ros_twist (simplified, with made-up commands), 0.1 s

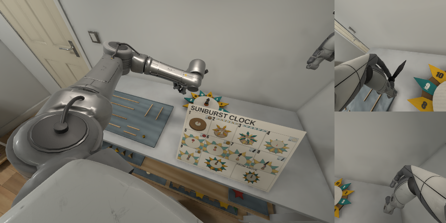R 760 -131 1263, 1 14 -99, 99 -10 0, 17, tips 16 28 122, 18 74 124, 7 47 80, -11 44 72. L 676 334 979, -1 -1 -100, -28 -96 1, 5, tips 17 -37 122, 19 -67 123, 7 -48 68, -12 -47 60. Base. Head 35 48. Camera 122 46 1485, 54 38 -75, 57 -82 0

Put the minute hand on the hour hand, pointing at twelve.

right_twist: {linear: {x: 0.000, y: 0.000, z: 0.000}, angular: {x: 0.00, y: 0.00, z: 0.00}}
right_gripper: {position: 0.017}
right_thumb: {thumb_x: 0.000, thumb_y: 0.000, thumb_z: 0.000}
right_index: {index_x: 0.000, index_y: 0.000, index_z: 0.000}
right_middle: {middle_x: 0.000, middle_y: 0.000, middle_z: 0.000}
right_ring: {ring_x: 0.000, ring_y: 0.000, ring_z: 0.000}
left_twist: {linear: {x: 0.116, y: -0.267, z: 0.003}, angular: {x: 0.03, y: -0.01, z: -0.06}}
left_gripper: {position: 0.000}
left_thumb: {thumb_x: 0.000, thumb_y: 0.000, thumb_z: 0.000}
left_index: {index_x: 0.000, index_y: 0.000, index_z: 0.000}
left_middle: {middle_x: 0.000, middle_y: 0.000, middle_z: 0.000}
left_ring: {ring_x: 0.000, ring_y: 0.000, ring_z: 0.000}
cmd_vel: {linear: {x: 0.000, y: 0.000}, angular: {z: 0.00}}
head: {pan: 0.00, tilt: 0.00}
